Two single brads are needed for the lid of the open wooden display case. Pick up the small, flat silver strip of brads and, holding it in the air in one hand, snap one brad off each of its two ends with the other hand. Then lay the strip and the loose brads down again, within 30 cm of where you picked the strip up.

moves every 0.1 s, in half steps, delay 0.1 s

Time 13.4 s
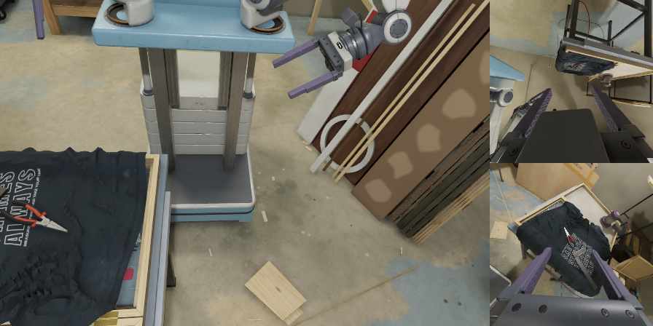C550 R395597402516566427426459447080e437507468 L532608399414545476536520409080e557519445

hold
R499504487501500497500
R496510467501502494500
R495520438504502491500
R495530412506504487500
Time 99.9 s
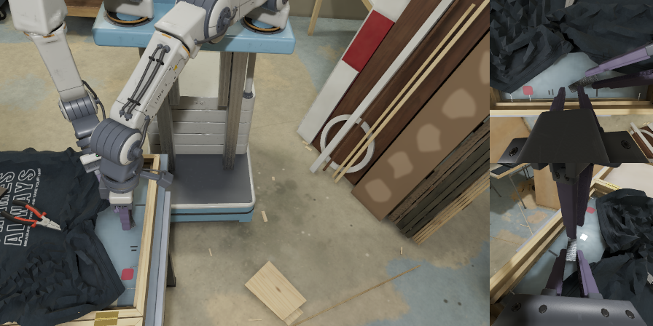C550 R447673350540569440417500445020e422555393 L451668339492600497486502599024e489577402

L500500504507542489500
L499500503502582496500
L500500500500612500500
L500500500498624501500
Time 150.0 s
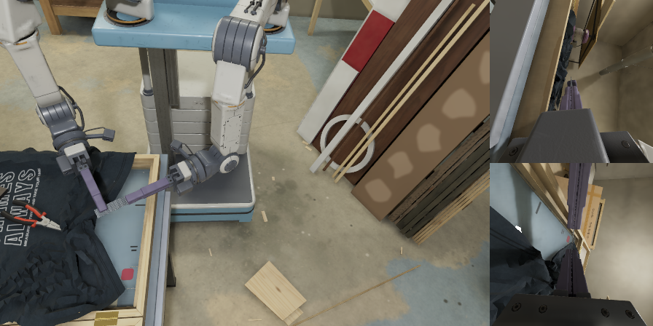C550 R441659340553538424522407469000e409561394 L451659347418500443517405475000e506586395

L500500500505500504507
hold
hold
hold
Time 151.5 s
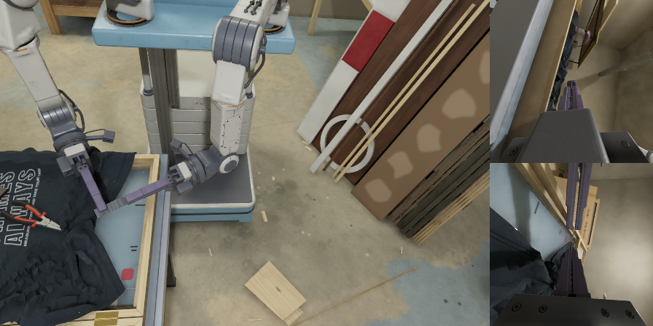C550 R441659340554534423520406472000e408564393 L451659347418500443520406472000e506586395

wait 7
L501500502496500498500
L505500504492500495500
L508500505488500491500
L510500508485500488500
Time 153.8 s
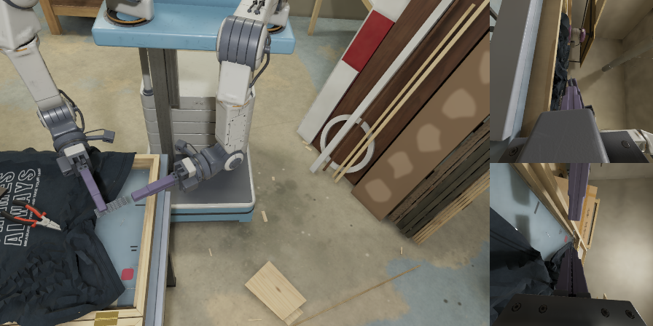C550 R441659340554534423520406472000e408564393 L454659349418500443510402486000e508586394

R500500500516510476500
R500500500531520455500
R500500500547530431500
R500500500560538414500
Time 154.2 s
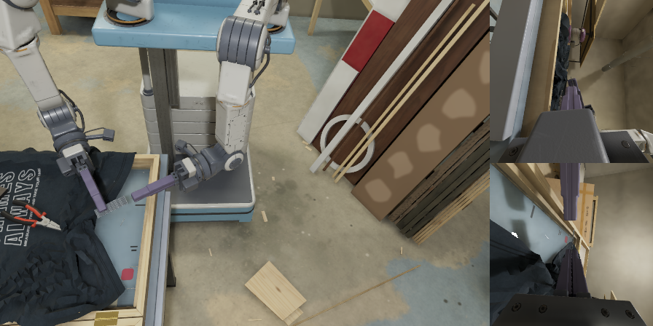C550 R441659340554534423507407464000e408564393 L454659349418500443510401486000e508586394

R500500500569544402500
R500500500571546398500
R500498500572546395500
R500498500572546395500
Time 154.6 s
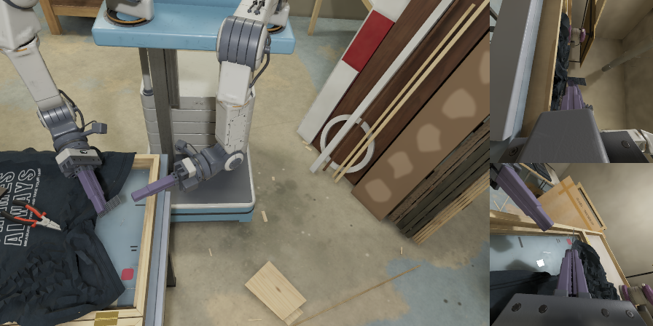C550 R441659340554534423451438439000e408564393 L454659349418500443510402486000e508586394

R500498500573546394500
R500500500573546394500
R500500500573548394500
R500500500573548394500 L500498500500500500510
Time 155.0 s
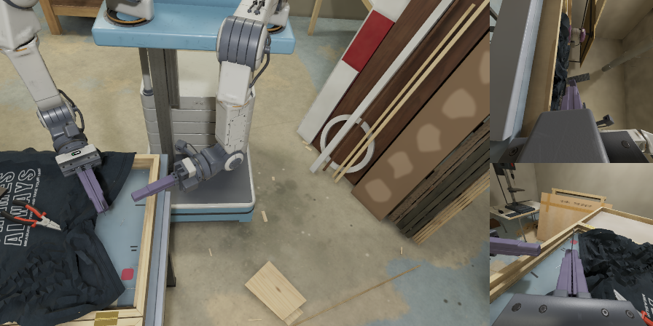C550 R441659340554534423417507445000e408564393 L454659349418500443510402486000e508586394

R500500500573548394500 L500496500503500501506
R500500500573546397500 L500494500504500502500
R500500500569544402500 L500492500508500505506
R500500500562540410500 L501490502509500506509
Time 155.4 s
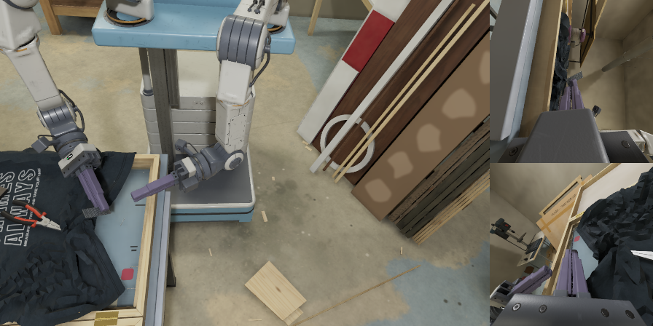C550 R441659340554534423433573485000e408564393 L454658349418501443510402485002e508585395

R500498500552534424500 L501486502512500509500
R502498503538524444500 L501486502512500509505
R510492508522514468500 L500484500513500510500
R517486513 L499484498512500509507
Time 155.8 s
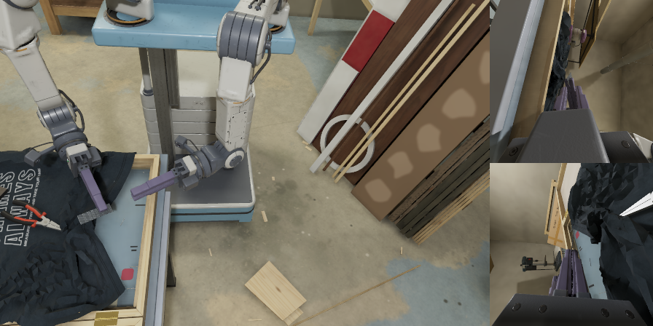C550 R441659340554534423474594523000e408564393 L454656349418501443514403478016e508583395

R528480518 L497486499510500508500
R530478522 L496492498506500506521
R529478520500500500500 L493496497
R524482516 L492498495
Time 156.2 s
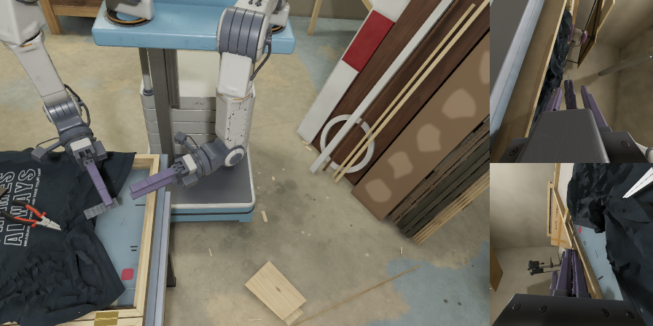C550 R445656342554534423480594528000e411561393 L453654349418500443519406473044e508581395

hold
hold
L500500500
hold
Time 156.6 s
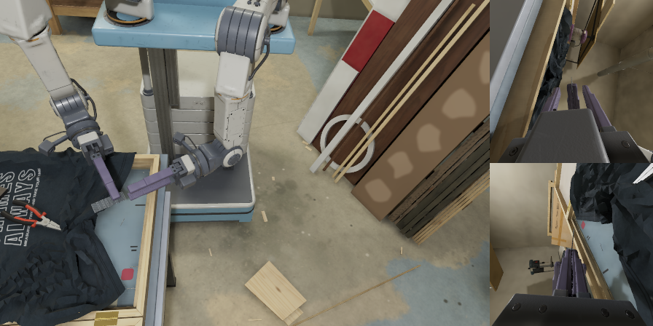C550 R448654344554534423480594528000e413558393 L452654348418500443520406472044e507581395

hold
L497498499502500499476
L496496498502500499464
L493496497
L493498497
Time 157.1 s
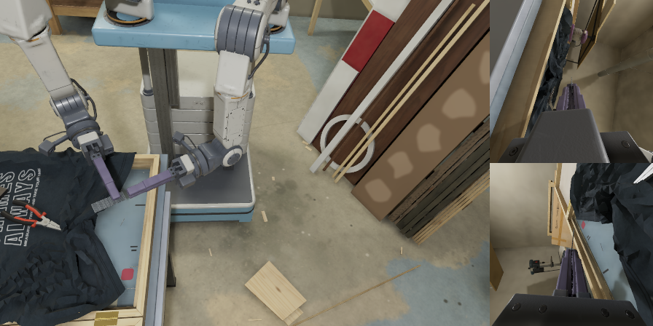C550 R448654344554534423480594528000e413558393 L452654348418500443519406472006e507581395

L492498495
L492500495
L494500494
hold
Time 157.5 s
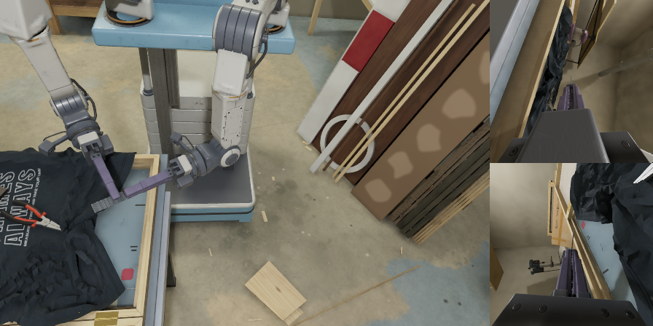C550 R448654344554534423480594528000e413559393 L451653348418501443519406472006e506581395

hold
L497500499
hold
hold
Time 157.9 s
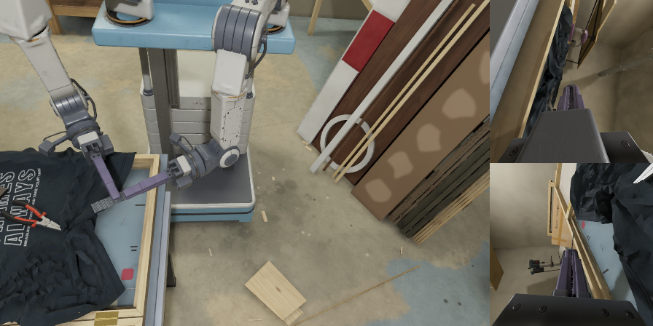C550 R448654344554534423480594528000e413559393 L450653347418500443519406472006e506581395

hold
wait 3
L500498500500500500494
hold
hold
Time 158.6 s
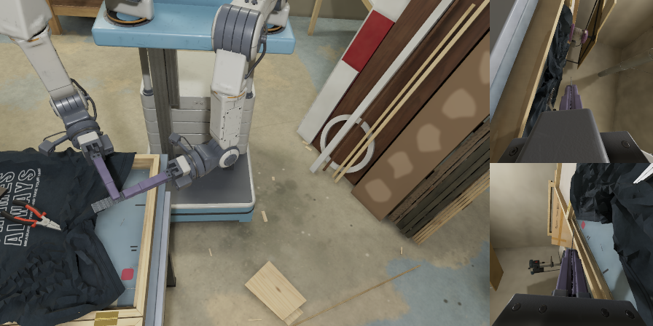C550 R448654344554534423480594528000e413559393 L450653347418501443519406472000e506581395

hold
L500500500
hold
hold
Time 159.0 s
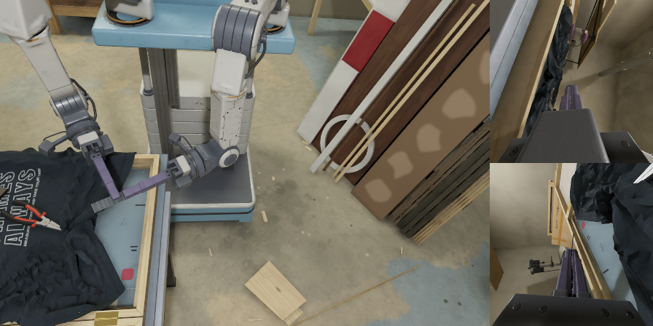C550 R448654344554534423480594528000e413558393 L450653347418501443519406472000e506581395

hold
hold
hold
L500500500498500501510
L500500500500500500507
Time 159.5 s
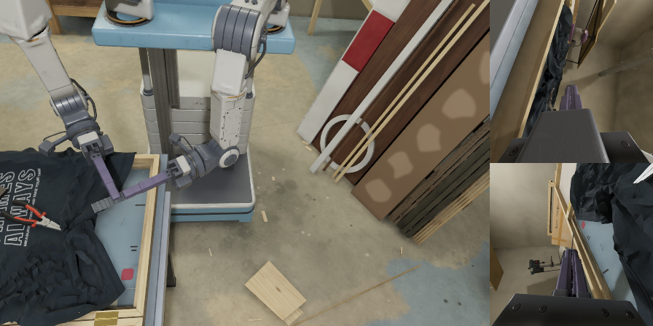C550 R448654344554534423480594528000e413559393 L450653347418501443519406472000e506581395

hold
L500498500500500500500
hold
hold
L500500500
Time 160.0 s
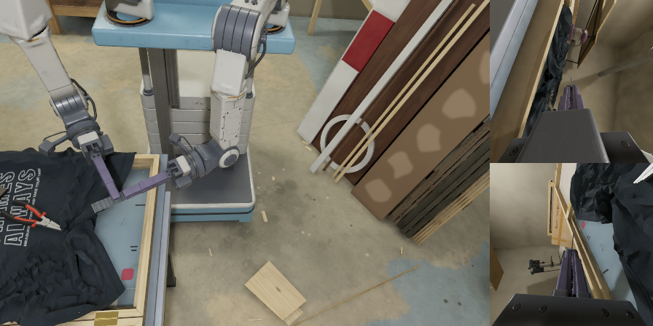C550 R448654344554534423480594528000e413559393 L450653347418500443519406472004e506581395

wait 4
L497500499
hold
hold
L500500500
hold
hold
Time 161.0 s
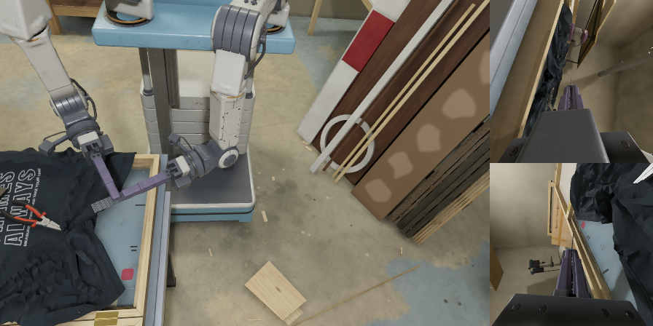C550 R448654344554534423480594528000e413559393 L450653347418500443519406472004e505581396

hold
L501500502
hold
hold
hold
L500500500500500500495
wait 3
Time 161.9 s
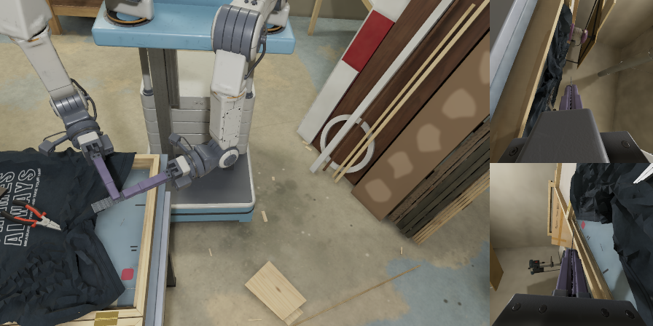C550 R448654344554534423480594528000e413559393 L450653347418500443519406472001e505581395

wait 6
L503500501
L504500502
L507500503
L508500505
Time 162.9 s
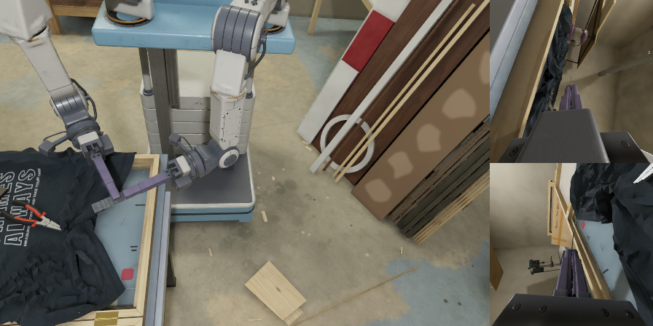C550 R448654344554534423480594528000e413559393 L450653347418500443519406472000e506581395

L508500505
L509500506
L509500506
L510500505
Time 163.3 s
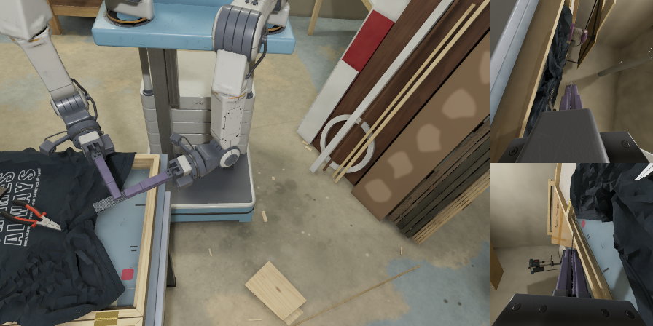C550 R448654345554534423480594528000e414559393 L451653348418500443519406472000e506581395

hold
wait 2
L508500505
L510500505
hold
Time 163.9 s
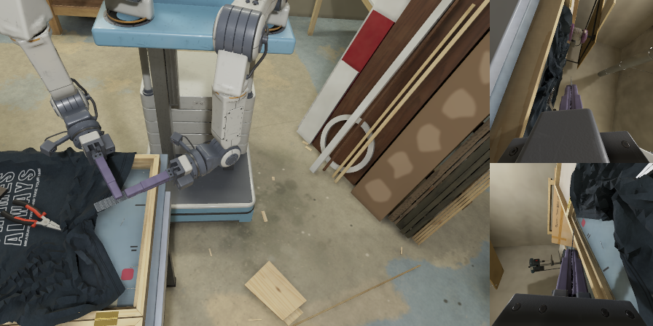C550 R449654345555534424480594528000e414559393 L451653348418500443519406472000e506581395

L511500507
hold
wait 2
L510500505
hold
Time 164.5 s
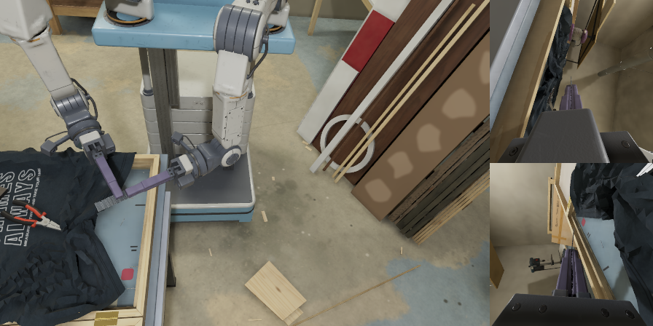C550 R449654345556534424480594528000e413559393 L452653348418500443519406472000e506581395

L511500507
hold
L511500507
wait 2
R497500499500502500500 L507498503
R501500502
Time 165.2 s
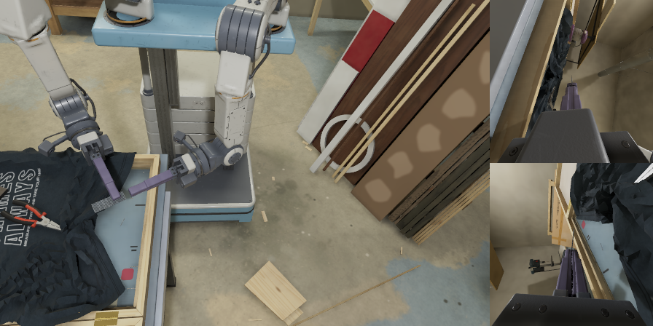C550 R448654344554534423480594528000e413559393 L453654349418500443519406472000e508581395

R501500502
hold
R496500498 L500500500502500499500
R488500496 L500500500504500495500
